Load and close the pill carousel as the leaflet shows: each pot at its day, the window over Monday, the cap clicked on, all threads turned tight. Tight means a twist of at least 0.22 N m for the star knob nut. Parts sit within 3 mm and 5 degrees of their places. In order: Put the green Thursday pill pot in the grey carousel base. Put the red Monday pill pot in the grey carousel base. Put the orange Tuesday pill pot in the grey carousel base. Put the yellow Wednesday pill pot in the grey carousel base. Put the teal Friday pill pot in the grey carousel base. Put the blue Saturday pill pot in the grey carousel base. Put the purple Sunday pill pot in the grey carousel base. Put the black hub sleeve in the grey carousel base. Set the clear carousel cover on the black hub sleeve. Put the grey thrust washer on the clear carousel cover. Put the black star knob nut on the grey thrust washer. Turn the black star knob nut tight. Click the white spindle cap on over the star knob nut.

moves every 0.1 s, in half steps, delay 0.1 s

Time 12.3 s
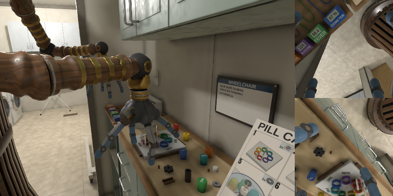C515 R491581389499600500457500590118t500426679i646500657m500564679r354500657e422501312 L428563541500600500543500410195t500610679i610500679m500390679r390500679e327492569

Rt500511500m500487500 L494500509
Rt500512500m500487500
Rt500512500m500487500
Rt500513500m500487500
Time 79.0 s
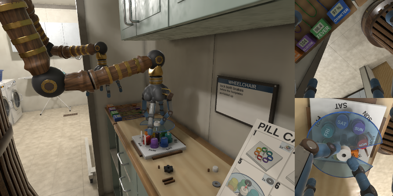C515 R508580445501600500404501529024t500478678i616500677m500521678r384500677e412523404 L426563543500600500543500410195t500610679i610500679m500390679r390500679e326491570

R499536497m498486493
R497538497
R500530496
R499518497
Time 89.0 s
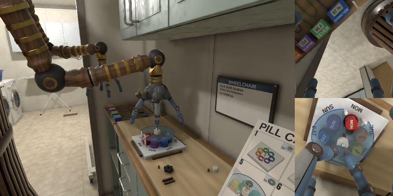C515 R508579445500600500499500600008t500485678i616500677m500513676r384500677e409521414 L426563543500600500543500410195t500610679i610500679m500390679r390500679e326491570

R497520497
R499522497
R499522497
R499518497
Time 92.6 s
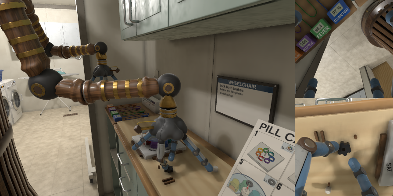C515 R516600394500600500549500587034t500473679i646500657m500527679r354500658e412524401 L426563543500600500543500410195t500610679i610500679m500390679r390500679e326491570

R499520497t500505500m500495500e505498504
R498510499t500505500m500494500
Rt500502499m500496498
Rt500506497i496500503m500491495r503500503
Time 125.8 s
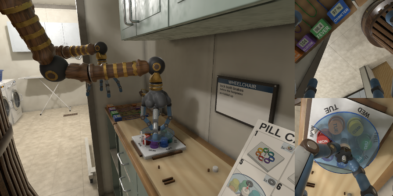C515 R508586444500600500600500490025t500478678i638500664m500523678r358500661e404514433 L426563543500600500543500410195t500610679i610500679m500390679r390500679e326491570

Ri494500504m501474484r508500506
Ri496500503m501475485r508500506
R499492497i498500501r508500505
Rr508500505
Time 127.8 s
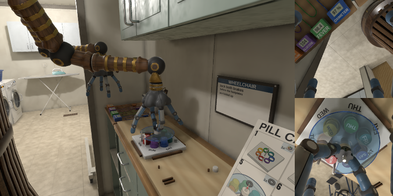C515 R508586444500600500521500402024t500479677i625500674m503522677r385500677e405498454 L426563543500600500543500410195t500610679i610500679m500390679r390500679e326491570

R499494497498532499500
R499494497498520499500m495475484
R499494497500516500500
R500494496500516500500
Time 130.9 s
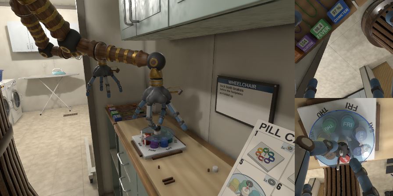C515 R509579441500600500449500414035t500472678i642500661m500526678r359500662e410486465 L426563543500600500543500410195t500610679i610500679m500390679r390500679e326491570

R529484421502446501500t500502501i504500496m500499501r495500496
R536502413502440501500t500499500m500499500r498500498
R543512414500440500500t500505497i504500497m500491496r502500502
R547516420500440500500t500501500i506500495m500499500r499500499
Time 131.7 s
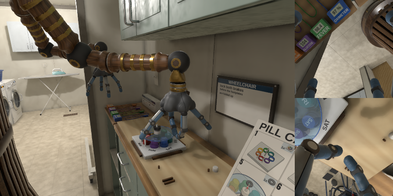C515 R530581408499600500536500407006t500485674i641500662m500510671r361500663e431502439 L426563543500600500543500410195t500610679i610500679m500390679r390500679e326491570

R574514443501442498500
R577514451501442496500
R580518456501440496500
R579526462501442496500
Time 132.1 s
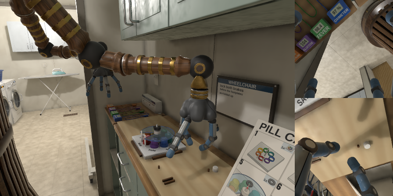C515 R546585397498600500574501433030t500475679i645500658m500524678r355500658e448501427 L427563543500600500543500410195t500610679i610500679m500390679r390500679e325491570

R569536471501450496500
R554544478501462496500
R532542489501480496500
R514532497500494496500
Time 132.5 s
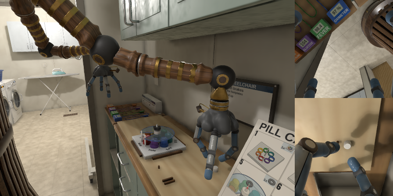C515 R558595392498600500590502457030t500475679i645500658m500525678r355500658e461497415 L427563543500600500543500410195t500610679i610500679m500390679r390500679e325491570

R502514501
hold
hold
hold
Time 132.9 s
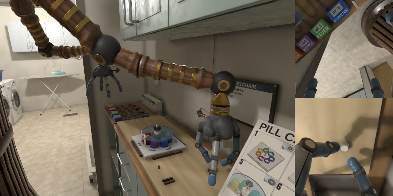C515 R559597392500600500590500457030t500475679i645500658m500525678r355500658e461497415 L426563543500600500543500410195t500610679i610500679m500390679r390500679e325491570

R501500498
hold
R499510497
R499528497503500499500
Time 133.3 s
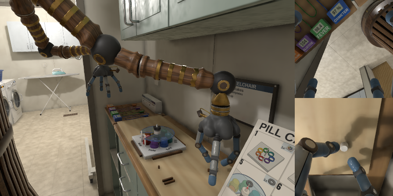C515 R559598392500600500590500457030t500475679i645500658m500525678r355500658e461497414 L427563543500600500543500410195t500610679i610500679m500390679r390500679e326491570

R498534499t500506500m500495500
R498526499t500511500m500489500
R498514499t500503499i499500500m500496499
Rt500507496i495500504m500488494r503500502
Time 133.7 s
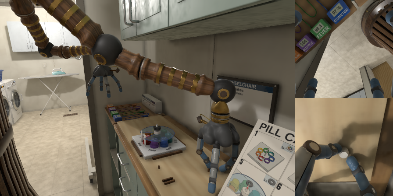C515 R559604393500600501590500457017t500482679i645500658m500519679r355500658e463497411 L427563543500600500543500410195t500610679i610500679m500390679r390500679e325491570

Rt500504498i500500501m500494497r500500499
R499498497t500510496i497500503m500488495r502500502
Rt500515493i493500506m500481490r503500502
R498486499t500515492m500479488r506500504
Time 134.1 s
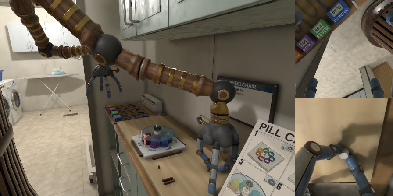C515 R559604393500600501590500457014t500484678i641500662m500517678r361500663e463497411 L426563543500600500543500410195t500610679i610500679m500390679r390500679e325491570

R496470500498500499500i492500506r507500505e497494518
R494452510498490499500i492500506r504500503
R490436524500474500500i492500505
R482438540499458502500i492500505r499500499
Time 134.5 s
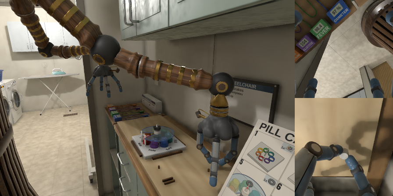C515 R558594395501600500594499466014t500484678i631500669m501517678r371500671e459498417 L427563543500600500543500410195t500610679i610500679m500390679r390500679e326491570

R478448556499448502500i493500504
R472460564499442502500i492500504
R467472569499440502500
R461480571502440501500i494500503e461516523
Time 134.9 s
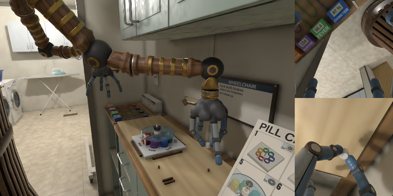C515 R553585409501600499600499508014t500484678i622500674m501517678r375500674e449502423 L426563543500600500543500410195t500610679i610500679m500390679r390500679e326491570

R456482569502442501500i494500503r496500497
R451482565499442502500
R446482560499440502500
R441482556501440503500
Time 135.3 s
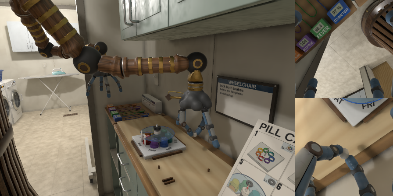C515 R543581424501600499586499551014t500484678i616500677m501517678r377500675e437508425 L426563543500600500543500410195t500610679i610500679m500390679r390500679e326491570

R439482551501442503500
R436484548501442503500
R431484544501442503500e452524485
R429484539501440503500e450524480
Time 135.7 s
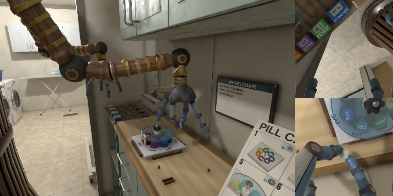C515 R529577435501600499556500583014t500484678i616500677m501517678r377500675e425515422 L426563543500600500543500410195t500610679i610500679m500390679r390500679e326491570

R426484535501440503500e453524471
R426488529501444503500e457524466
R431494522501448503500
R445504515501462503500
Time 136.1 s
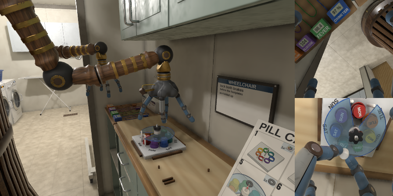C515 R513574443501600500515500599014t500484678i616500677m501517678r377500675e414521413 L426563543500600500543500410195t500610679i610500679m500390679r390500679e326491570

R463514507501480503500
R480514503501492503500
hold
hold
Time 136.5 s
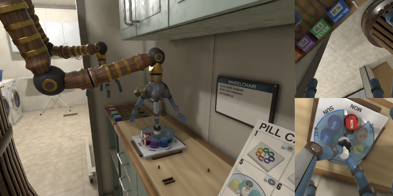C515 R508576444500600500505500600014t500484678i616500677m501517678r377500675e411522409 L426563543500600500543500410195t500610679i610500679m500390679r390500679e326491570

hold
hold
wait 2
R499502497
hold
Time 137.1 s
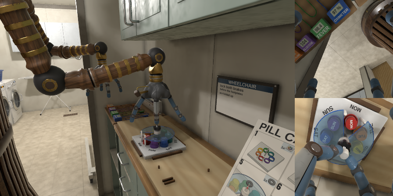C515 R508576444500600500506500600014t500484678i616500677m501517678r377500675e411522409 L426563543500600500543500410195t500610679i610500679m500390679r390500679e326491570

hold
R499500497
R500502496
R501504496
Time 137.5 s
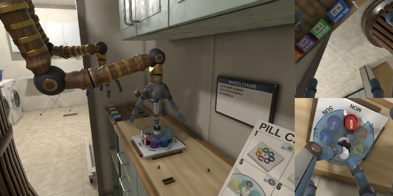C515 R508577444500600500506500600014t500484678i616500677m501517678r377500675e411522409 L426563543500600500543500410195t500610679i610500679m500390679r390500679e326491570

R501506498
R501506498
R499508497
R499512497
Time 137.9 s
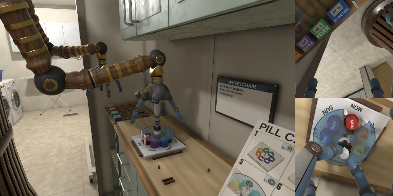C515 R509579445500600500506500600014t500484678i616500677m501517678r377500675e411522409 L426563543500600500543500410195t500610679i610500679m500390679r390500679e326491570

R499512497m498479487
R499512497
R499512497
R499514497
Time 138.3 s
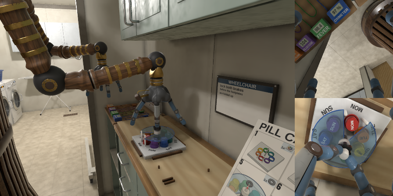C515 R508581445500600500506500600013t500484678i616500677m500517678r377500675e411522409 L426563543500600500543500410195t500610679i610500679m500390679r390500679e326491570

R499514497
Rm499481489
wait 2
R500502496
R500496496
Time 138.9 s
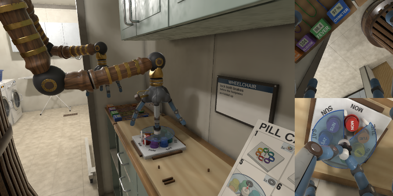C515 R508581445500600500506500600013t500484678i616500677m501517677r377500675e411522409 L426563543500600500543500410195t500610679i610500679m500390679r390500679e326491570

R499496497m499480488
hold
hold
R499498497t500511494m500484491r495500497
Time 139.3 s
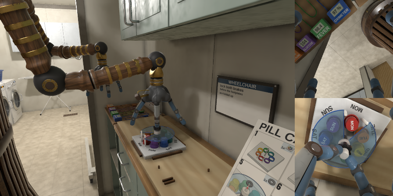C515 R508580445500600500506500600014t500484678i616500677m501517678r377500675e411523409 L427563543500600500543500410195t500610679i610500679m500390679r390500679e326491570

R499500497t500504498m500494497r498500499
Rt500499500m500501500r499500500
R499498497t500499500m500501500r501500500
R497482497t500498500m500502500
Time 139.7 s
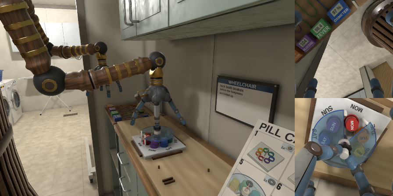C515 R508580445500600500506500600017t500482679i616500677m501518678r377500675e411522409 L426563543500600500543500410195t500610679i610500679m500390679r390500679e326491570

R491464494t500498499m500502499
R467460485t500495500i510500495m500505500r492500495
R445470476t500495500i517500491r486500491
R447484477i519500489r484500489
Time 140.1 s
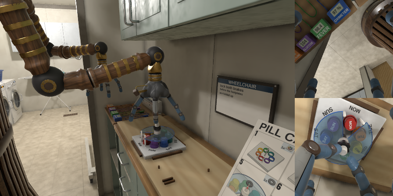C515 R504574443500600500506500600024t500478678i621500675m501521678r374500673e407525402 L427563543500600500543500410195t500610679i610500679m500390679r390500679e326491570

R461494480i516500489m499502501r486500490
R478500489i512500491r489500491
Ri510500492
Rr496500496
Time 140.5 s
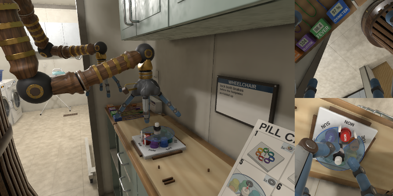C515 R497572440501600500506500600029t500476678i641500662m500524679r357500660e405526397 L426563543500600500543500410195t500610679i610500679m500390679r390500679e326491570

R499500497i503500497
R492498493t500497500m500503500
R467496480t500496500r499500499
R440494468t500497500i504500496
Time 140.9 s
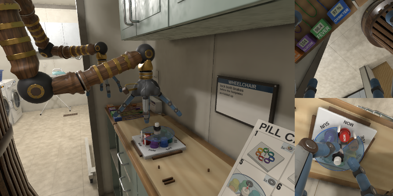C515 R496572440500600500506500600031t500474678i643500661m500525679r355500658e404527393 L427563543500600500543500410195t500610679i610500679m500390679r390500679e326491570

R426492460t500496500m500505500
R425492462i505500496m500503500
R439492469t500495500m500505500e490498416
R459494478i503500497e497496443
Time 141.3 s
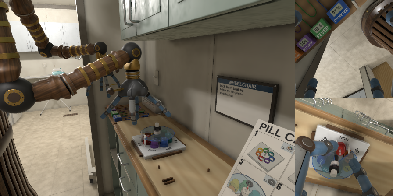C515 R480570432501600500506500600040t500470678i645500659m500530679r355500658e399528370 L426563543500600500543500410195t500610679i610500679m500390679r390500679e326491570

R478496489i501500499e499498476
Re498500499
hold
R499500497
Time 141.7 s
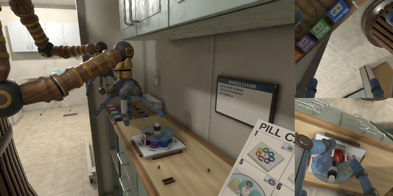C515 R477570431500600500506500600046t500467678i647500657m500532679r354500658e399527367 L427563543500600500543500410195t500610679i610500679m500390679r390500679e326491570

hold
hold
hold
hold
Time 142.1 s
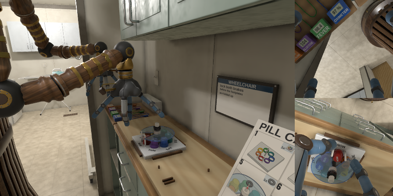C515 R476570430500600500506500600046t500467678i647500657m500532679r354500658e399527367 L426563543500600500543500410195t500610679i610500679m500390679r390500679e326491570

hold
hold
hold
hold
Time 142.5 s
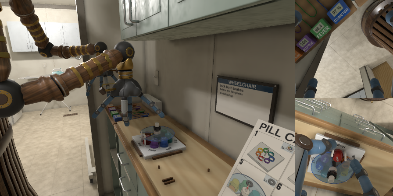C515 R477570431500600500506500600046t500467678i647500657m500532679r354500658e399527367 L426563543500600500543500410195t500610679i610500679m500390679r390500679e326491570

hold
hold
hold
hold
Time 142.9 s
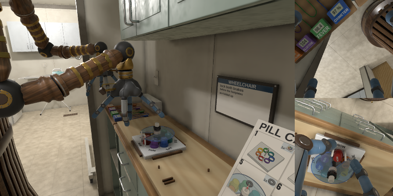C515 R477570430500600500506500600046t500467678i647500657m500532679r354500658e399527367 L426563543500600500543500410195t500610679i610500679m500390679r390500679e326491570

done
